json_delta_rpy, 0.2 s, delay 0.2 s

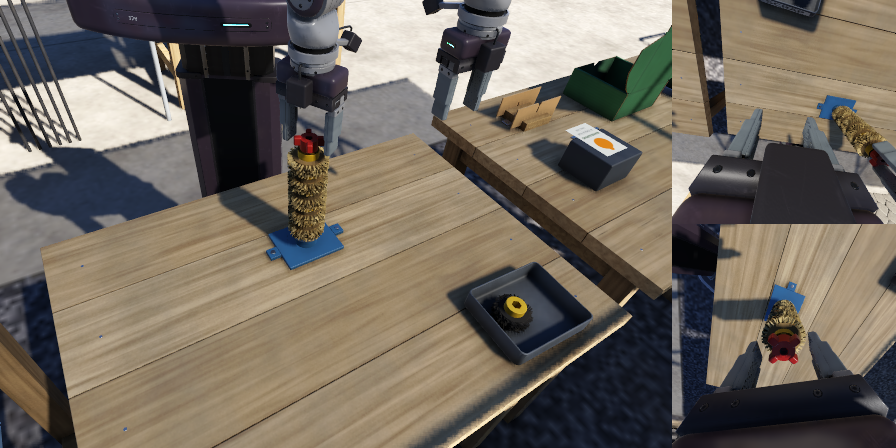R 308 199 1010, 1 0 -100, 50 87 0, 66. L 263 439 1056, 1 1 -100, 49 -87 0, 60. Base. Camera 900 192 1414, -70 7 -71, 3 100 7

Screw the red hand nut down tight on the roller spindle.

{"right": {"position": {"x": 0.0, "y": 0.6, "z": -0.1}, "rotation": {"roll": -0.1, "pitch": 0.5, "yaw": 22.2}}}
